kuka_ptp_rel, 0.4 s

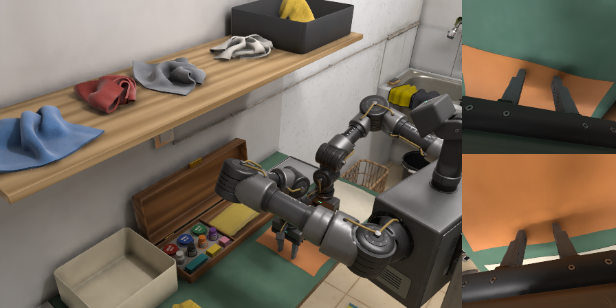R joints 102 3 -114 106 -64 5 91, 447 -39 14, 0 0 -100, 98 19 0, 43. L joints 101 23 -115 126 -67 -3 -69, 411 166 14, 0 0 -100, 98 19 0, 43. Torso joints 666. Base. Camera -331 991 1060, 67 -53 -52, -62 -79 0

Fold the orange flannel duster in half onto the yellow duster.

R: PTP_REL {A1 0.00, A2 -0.24, A3 0.03, A4 -0.12, A5 -0.14, A6 0.11, A7 0.09}
R: GRIP(35.1)
L: PTP_REL {A1 0.09, A2 0.07, A3 0.01, A4 0.08, A5 -0.07, A6 0.08, A7 -0.01}
L: GRIP(35.0)
